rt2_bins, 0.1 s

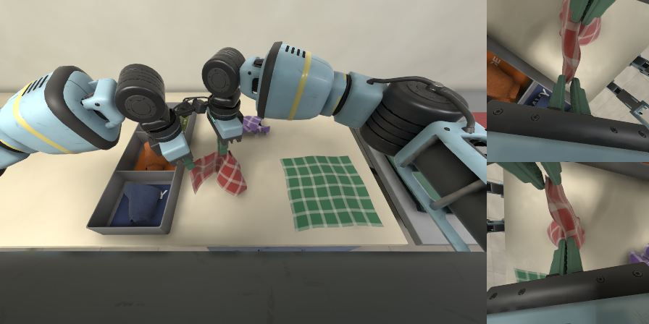R 482 58 972, -7 12 -99, 90 43 -1, 2. L 437 142 973, 5 -11 -99, -90 -44 0, 10. Base. Head 0 54. Camera 164 0 1349, 59 0 -81, 0 -100 0

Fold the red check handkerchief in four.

0 130 129 129 129 127 140 255 127 126 128 128 129 141 243 128 128 128 128 128
